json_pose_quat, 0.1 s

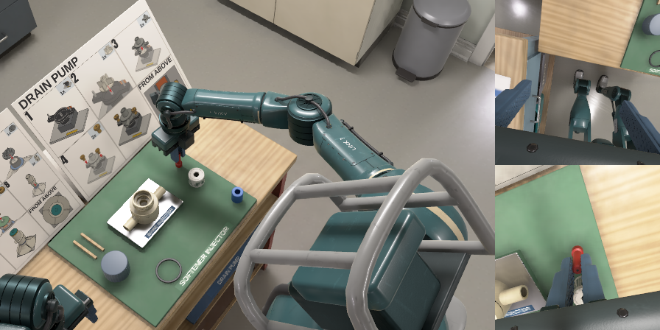R 593 -275 62, 0 1 -100, -9 -100 -1, 11. L 383 228 322, -1 0 -100, 0 -100 0, 110. Base. Camera 59 265 1208, 28 -46 -84, -80 -59 5
{"right": {"position": [0.593, -0.275, 0.062], "rotation": [0.004, -0.999, 0.045, 0.000], "gripper": 0.011}, "left": {"position": [0.383, 0.228, 0.322], "rotation": [0.001, 1.000, 0.001, -0.005], "gripper": 0.110}, "base": [0.000, 0.000, 0.000]}

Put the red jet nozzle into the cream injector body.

{"right": {"position": [0.593, -0.272, 0.068], "gripper": 0.008}}
